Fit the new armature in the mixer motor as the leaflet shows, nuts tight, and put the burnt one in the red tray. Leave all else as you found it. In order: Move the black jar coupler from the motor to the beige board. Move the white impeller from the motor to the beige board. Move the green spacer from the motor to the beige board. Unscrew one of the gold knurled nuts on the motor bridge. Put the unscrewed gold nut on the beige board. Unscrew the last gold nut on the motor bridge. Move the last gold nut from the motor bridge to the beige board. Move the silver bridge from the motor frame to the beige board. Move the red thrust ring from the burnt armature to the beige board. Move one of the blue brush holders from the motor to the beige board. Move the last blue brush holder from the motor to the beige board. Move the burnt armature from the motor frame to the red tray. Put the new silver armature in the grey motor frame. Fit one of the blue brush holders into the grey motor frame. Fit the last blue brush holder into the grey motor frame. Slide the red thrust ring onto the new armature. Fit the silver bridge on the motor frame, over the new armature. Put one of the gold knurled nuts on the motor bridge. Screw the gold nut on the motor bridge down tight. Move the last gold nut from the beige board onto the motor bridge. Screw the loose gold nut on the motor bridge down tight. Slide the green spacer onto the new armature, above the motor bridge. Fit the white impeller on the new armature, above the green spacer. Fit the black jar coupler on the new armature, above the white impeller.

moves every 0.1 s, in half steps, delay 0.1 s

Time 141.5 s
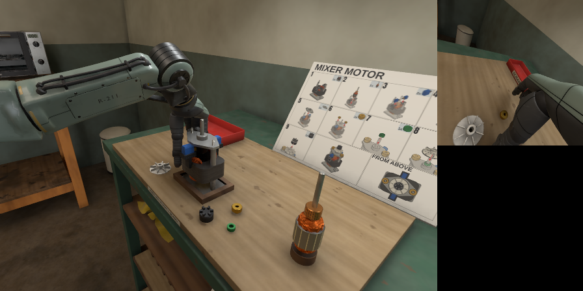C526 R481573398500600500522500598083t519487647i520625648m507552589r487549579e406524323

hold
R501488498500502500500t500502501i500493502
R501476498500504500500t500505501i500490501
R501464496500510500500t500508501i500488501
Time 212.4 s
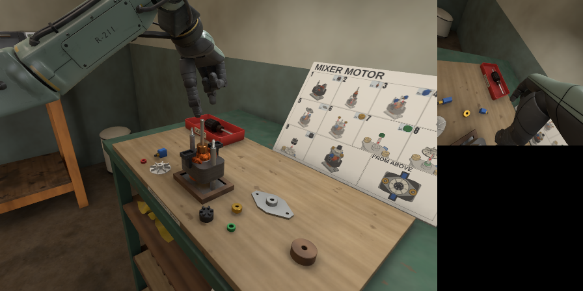C526 R494543396520598497530497595047t520509648i520598650m508552590r486548580e410521327

R497570528494480485500t500511500i500489500
R497572522495480484500t500511500i500489500
R497572516497482484500t500510500i500494500
R495564509498486489500t500510500i500496500
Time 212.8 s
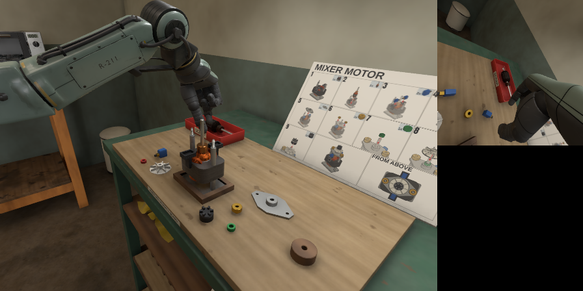C526 R494558402532595496515500599027t520522649i520584650m508552590r486548580e406523327

R497552503499488491500t500501500i500499500
R499538502t501503499i501493499m500500499r500500499
R500526500501498498500t500499500i500499500m499500500r500501500
R498512499t500504500i500499500r500500501
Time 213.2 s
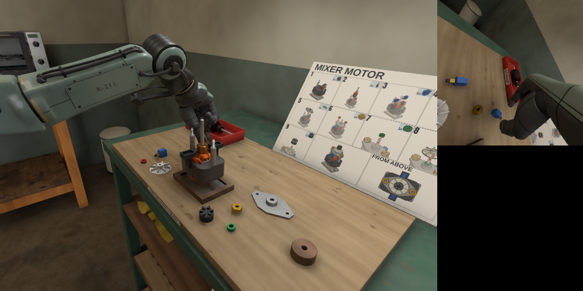C526 R494568403537593497508500600019t520528648i521580649m508552589r486548579e405524326

Rr500500501
Rt500504500
Rt500506499i500493499m500500499r500500498
R500502500t500501500i499500500m501500500r500500499
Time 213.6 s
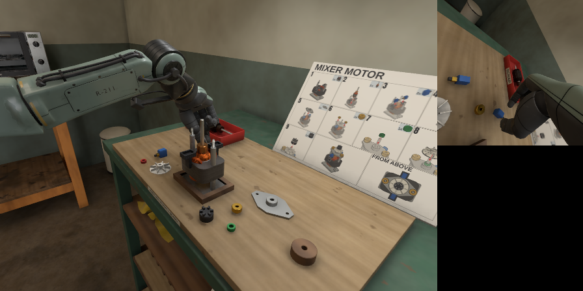C526 R493569403537593497508500600016t520532648i521580650m507552590r486548580e404524325

R502516501t500503500i500497500
R501528498500502500500t500498501i500503501m500500501r500500501
R501530498
R500526500
